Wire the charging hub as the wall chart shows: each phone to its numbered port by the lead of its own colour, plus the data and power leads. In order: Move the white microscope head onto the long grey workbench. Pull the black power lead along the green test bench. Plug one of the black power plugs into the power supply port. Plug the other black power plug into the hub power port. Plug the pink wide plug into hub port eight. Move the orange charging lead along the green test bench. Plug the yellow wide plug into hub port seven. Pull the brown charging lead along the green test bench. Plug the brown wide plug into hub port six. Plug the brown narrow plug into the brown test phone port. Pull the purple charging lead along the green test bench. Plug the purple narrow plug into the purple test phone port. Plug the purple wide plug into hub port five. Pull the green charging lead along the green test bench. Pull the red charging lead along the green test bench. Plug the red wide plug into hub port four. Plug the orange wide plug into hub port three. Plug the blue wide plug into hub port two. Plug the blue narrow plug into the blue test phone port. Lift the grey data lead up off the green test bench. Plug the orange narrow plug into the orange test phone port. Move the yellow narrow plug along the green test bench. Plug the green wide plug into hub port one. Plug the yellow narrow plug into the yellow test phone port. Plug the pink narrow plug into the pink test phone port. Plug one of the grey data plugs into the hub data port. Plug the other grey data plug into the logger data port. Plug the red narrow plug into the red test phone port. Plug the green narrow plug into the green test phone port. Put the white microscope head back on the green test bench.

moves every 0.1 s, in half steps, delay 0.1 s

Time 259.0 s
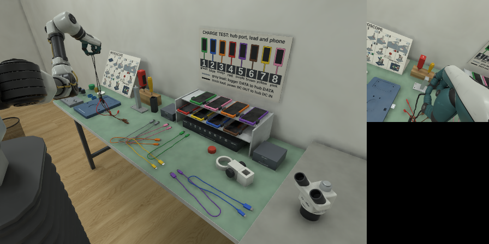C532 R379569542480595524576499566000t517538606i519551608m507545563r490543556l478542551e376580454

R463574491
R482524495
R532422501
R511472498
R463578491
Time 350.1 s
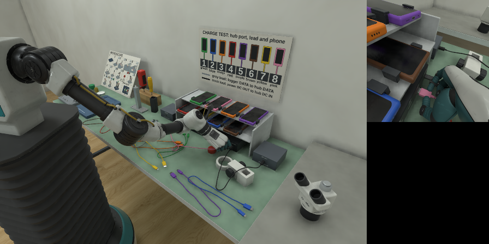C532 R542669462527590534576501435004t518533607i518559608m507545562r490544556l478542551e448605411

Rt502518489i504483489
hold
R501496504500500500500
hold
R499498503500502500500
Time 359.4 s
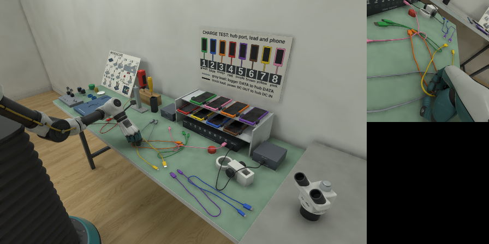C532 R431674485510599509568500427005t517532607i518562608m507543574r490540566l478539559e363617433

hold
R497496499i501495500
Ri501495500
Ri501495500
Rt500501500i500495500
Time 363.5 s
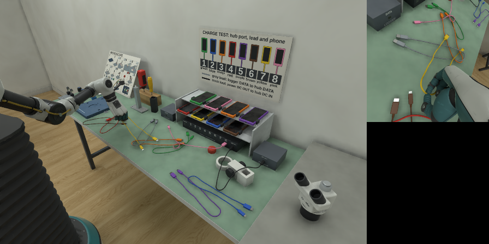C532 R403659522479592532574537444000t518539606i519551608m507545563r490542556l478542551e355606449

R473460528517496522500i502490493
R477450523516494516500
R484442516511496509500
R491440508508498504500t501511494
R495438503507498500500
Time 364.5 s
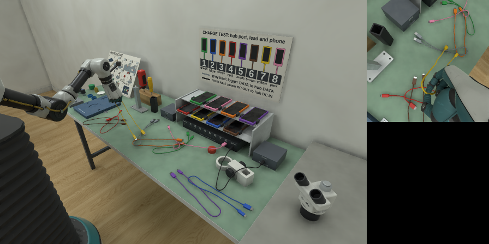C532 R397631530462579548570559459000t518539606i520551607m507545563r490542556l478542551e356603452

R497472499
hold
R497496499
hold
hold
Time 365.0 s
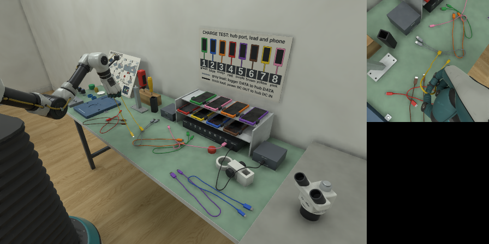C532 R396625530462579549571559460000t518539606i520551607m507545563r490542556l478542551e356602453

hold
hold
hold
hold
hold
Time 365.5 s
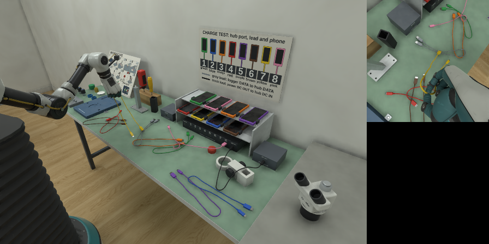C532 R396625530462579549571559460000t518539606i520551607m507545563r490542556l478542551e356602453

R504480492503500493500
R513462484504502488500
R519446475505502482500
R526434471508500476500
R531426467510500472500
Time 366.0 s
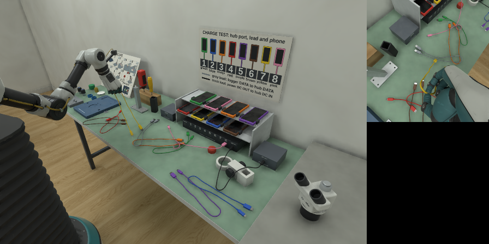C532 R401617526471580552576552462000t518539606i520551607m507545563r490542556l478542551e356603452

R533424466510500472500
R534422465511498473500
R536426464511496473500
R546436457505492475500
R553452450498488479500
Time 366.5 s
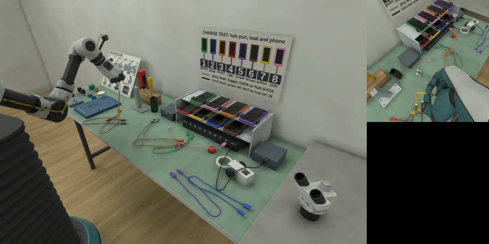C532 R412597517490580559588535468000t518539606i520551607m507545563r490542556l478542551e356604451

R563468446492484484500
R567482446488482489500
R569488445483482489500
R568490443482482491500
R566492444483482489500
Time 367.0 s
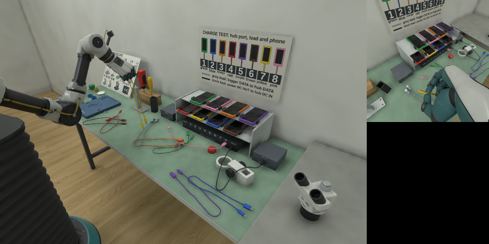C532 R430592503492587549596520480000t518539606i520551607m507545563r490542556l478542551e374605443

R566492444482482488500
R566490444482482488500
R568490443482482488500
R566492444484484487500
R567494446487484487500
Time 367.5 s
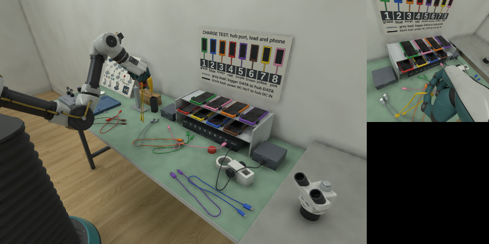C532 R449591487494594533600508494000t518539606i520551607m507545563r490542556l478542551e394603429

R570494446487484487500
R573496447489482488500
R573500454492482488500
R575504457493482490500
R576504459494480492500
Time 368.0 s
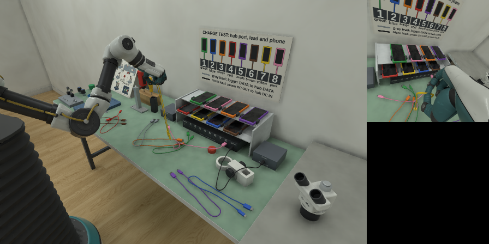C532 R470592473500598522599498511000t518539606i520551607m507545563r490542556l478542551e409597409

R576504459497480492500
R578504458499482491500
R579504460498482489500
R577504461498482489500
R577506461499482491500
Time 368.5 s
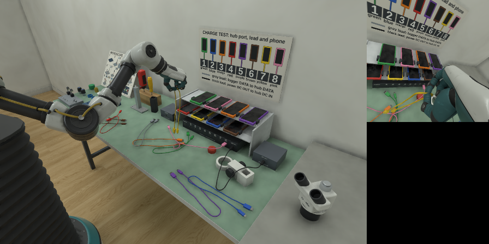C532 R492594462503598519595491529000t518539606i520551607m507545563r490542556l478542551e418586392

R574506460499482491500
R569504463499482491500
R557504470499486491500
R542502477500490493500
R521500488499494496500
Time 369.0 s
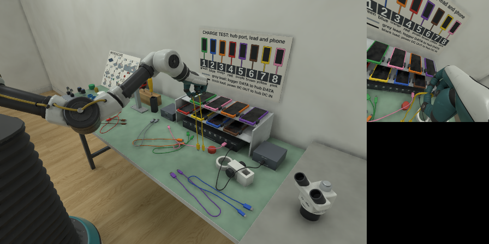C532 R511596453507598518589485543000t518539606i520551607m507545563r490542556l478542551e421579391

hold
hold
hold
R496496498
hold
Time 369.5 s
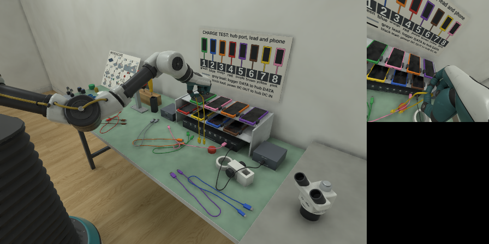C532 R513597452508598518588485545000t518539606i520551607m507545563r490542556l478542551e421578393

hold
R498496497
hold
R496494498
hold
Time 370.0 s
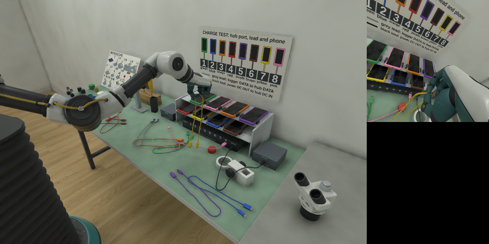C532 R513597451508598518588485545000t518539606i520551607m507545563r490542556l478542551e421578393

hold
hold
hold
hold
hold
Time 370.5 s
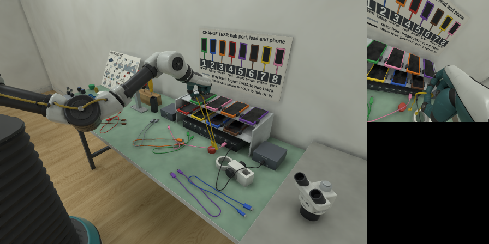C532 R513597451508598518588485545000t518539606i520551607m507545563r490542556l478542551e421578392

hold
hold
hold
hold
hold
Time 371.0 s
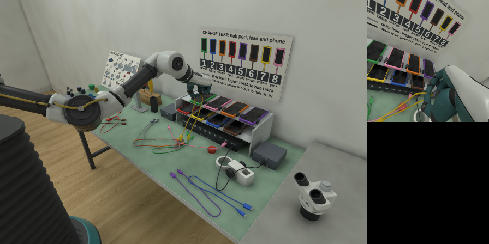C532 R513597451508598518588485545000t518539606i520551607m507545563r490542556l478542551e421578392

hold
hold
hold
hold
hold
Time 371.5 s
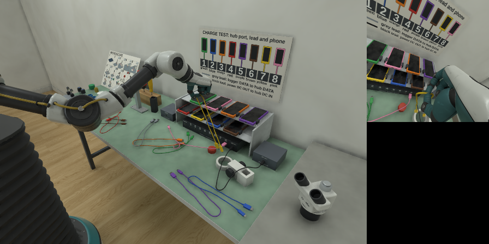C532 R513597451508598518588485545000t518539606i520551607m507545563r490542556l478542551e421578392

hold
hold
hold
hold
hold
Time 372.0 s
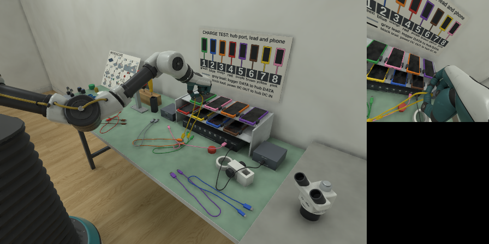C532 R513597452508598518588485545000t518539606i520551607m507545563r490542556l478542551e421578392

hold
hold
hold
hold
hold
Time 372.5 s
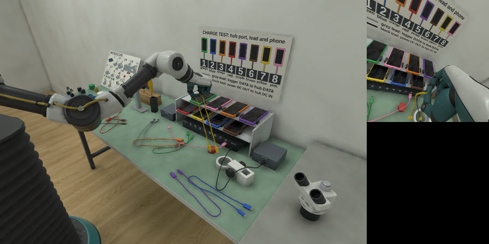C532 R513597451508598518588485545000t518539606i520551607m507545563r490542556l478542551e421578392

hold
hold
hold
hold
hold
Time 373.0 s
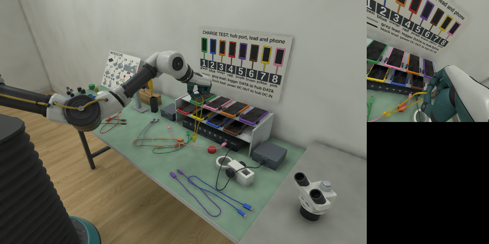C532 R513597451508598518588485545000t518539606i520551607m507545563r490542556l478542551e421578392

hold
hold
hold
hold
hold
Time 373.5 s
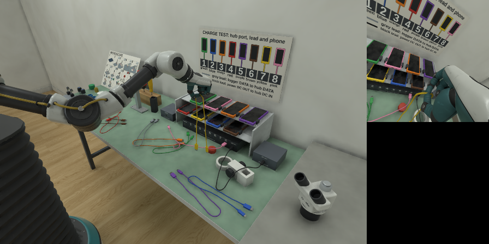C532 R513597451508598518588485545000t518539606i520551607m507545563r490542556l478542551e421578392

hold
hold
hold
hold
hold
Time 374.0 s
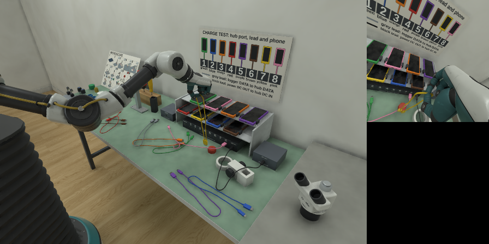C532 R513597451508598518588485545000t518539606i520551607m507545563r490542556l478542551e421578392

hold
hold
hold
hold
hold
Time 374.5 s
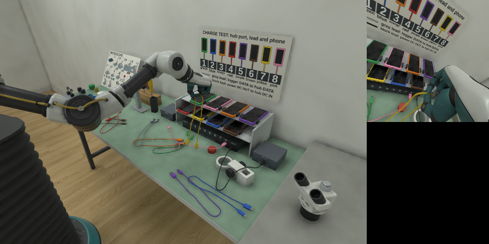C532 R513597451508598518588485545000t518539606i520551607m507545563r490542556l478542551e421578392

hold
hold
hold
hold
hold
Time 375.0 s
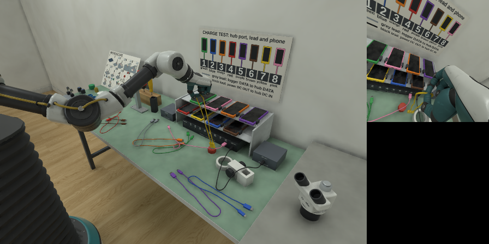C532 R513597451508598518588485545000t518539606i520551607m507545563r490542556l478542551e421578392

hold
hold
hold
hold
hold
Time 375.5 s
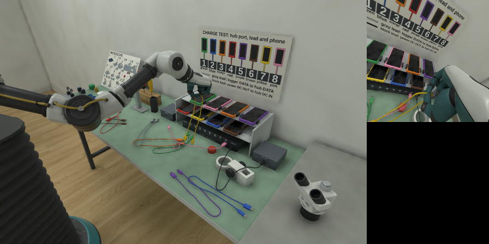C532 R513597451508598518588485545000t518539606i520551607m507545563r490542556l478542551e421578392

hold
hold
hold
hold
hold
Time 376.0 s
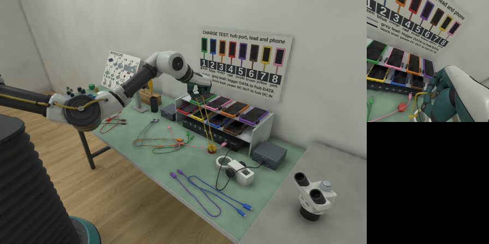C532 R513597451508598518588485545000t518539606i520551607m507545563r490542556l478542551e421578392

hold
hold
hold
hold
hold
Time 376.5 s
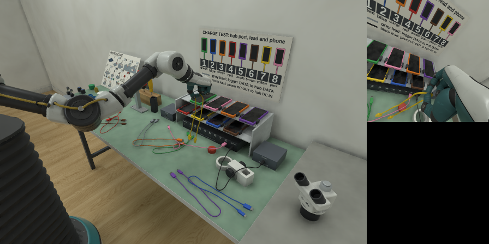C532 R513597451508598518588485545000t518539606i520551607m507545563r490542556l478542551e421578392

hold
R491506497498500504500
R487516494496500508500
R486520493496500508500
R487518492496500508500
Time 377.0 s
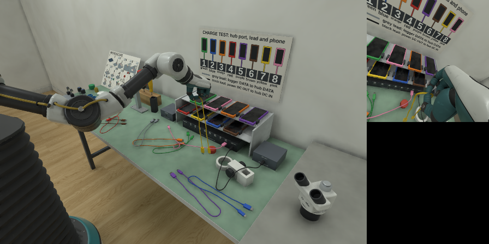C532 R511599451504599516589489545000t518539606i520551607m507545563r490542556l478542551e421579393

R487518492496500508500
R486518493496500508500
R483520492494500509500
R482518491494502509500
R475516488491502508500
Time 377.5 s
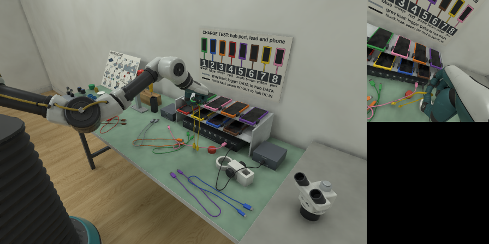C532 R508606449497599511589498545000t518539606i520551607m507545563r490542556l478542551e421580393

R470516484488504508500
R463516481487504509500
R460514479486504507500
R456514481486506507500
R455518482488508508500
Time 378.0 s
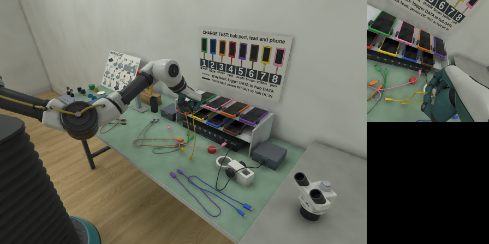C532 R500611444490599500591509541000t518539606i520551607m507545563r490542556l478542551e420581387

R453526488493508504500
R448534494497510502500
R445542501500512500500
R443546504504514499500
R441550508506514498500
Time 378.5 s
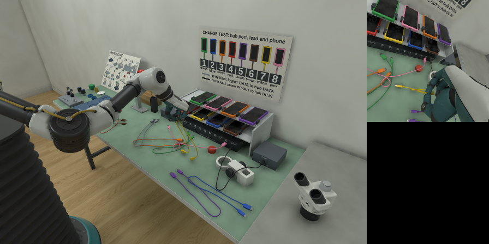C532 R486621442487599498594513532000t518539606i520551607m507545563r490542556l478542551e418581374

R442548507505514497500
R443550509505514497500
R443550509506512498500
R441550508506512498500
R442550507505514497500
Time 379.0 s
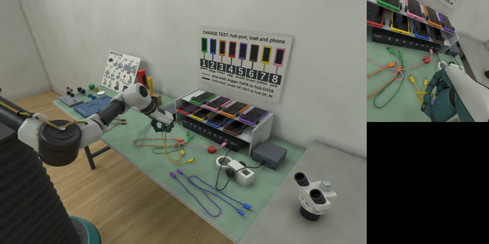C532 R472635445490599504598509520000t518539606i520551607m507545563r490542556l478542551e414585366

R443550509504514495500
R443550512504514495500
R442550510505514497500
R442552510505514497500
R443550509504512495500
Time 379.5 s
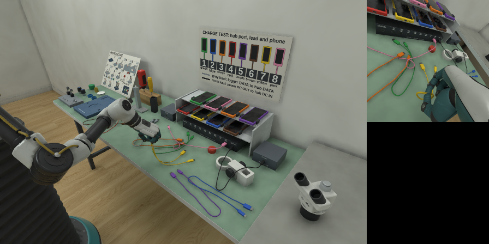C532 R457650447495599510600504507000t518539606i520551607m507545563r490542556l478542551e400604367

R443550509504514495500
R446550509504514495500
R447546511502512496500
R455538511502510499500
R462530511502510499500
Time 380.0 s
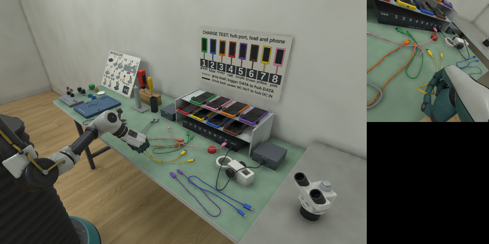C532 R442663450500599513600501495000t518539606i520551607m507545563r490542556l478542551e380621373

R464528512502508499500
R466526513500508500500
R467524512500508500500
R472520512500508500500r500501500
R483512507t500506496i500496496m499500502r500500502l500499501
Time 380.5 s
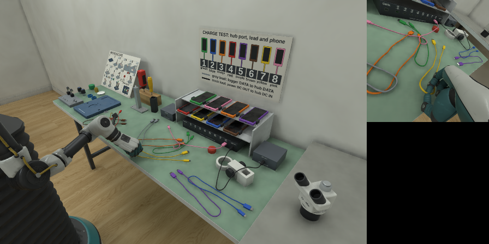C532 R434671453502599514599500487000t518539606i520551607m507545563r490542556l478542551e367627379

Rt500496500i499507500m499500506r500499504l501499503
Rt499489501i498514500m500499506r500499506l501498507
Rt500487502i498515501m500499508r500499504l501498506
hold
Rt500497500i500503501m500500504r500500502l500500502
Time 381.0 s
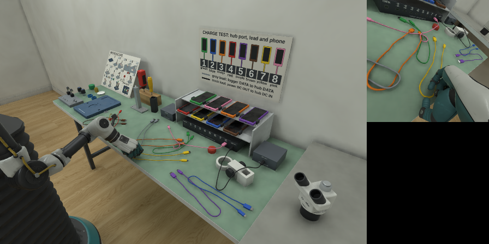C532 R432672453502599514599500486011t518528607i517566607m506543572r490541562l479539558e364628381

Rr500500502l500500502
Ri500499500r500500502
hold
R498494501r500499501
R497482499
R497468499r500499501
R498454494
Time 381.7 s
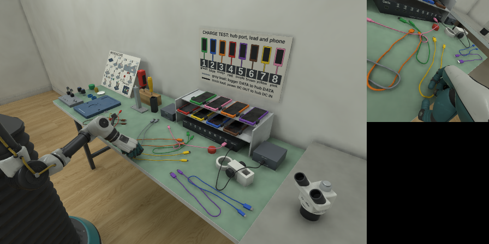C532 R432671453502599514599500486013t518527607i517566608m506543574r490540565l479539560e365628381

R497446488
R496446483
R496452483
R496470491
hold
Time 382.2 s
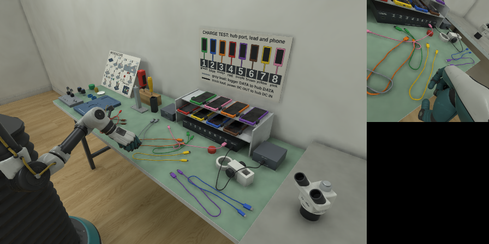C532 R432658450502599514599500486013t518527607i517566608m506543574r490540566l479539560e369626376

hold
hold
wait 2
R499498503
R501498504
hold
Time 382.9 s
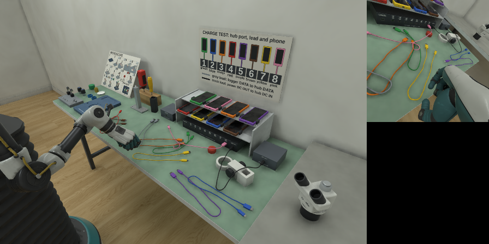C532 R432657450502599514599500486013t518527607i517566608m506543574r490540566l479539560e370626376

hold
hold
B502498500
B510492500
B521484500
B531477500
